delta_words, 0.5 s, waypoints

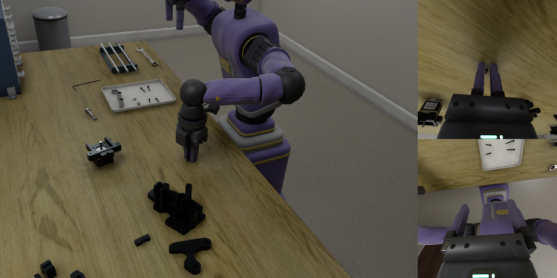R -72 366 1099, 0 100 0, -43 0 90, 68. L -6 609 803, 1 100 0, 76 0 -65, 10. Camera 621, 4 57 82, 100 -6 0

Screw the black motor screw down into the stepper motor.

R right 0 L left 1 up 11 near 1 tipaway 0 close 10
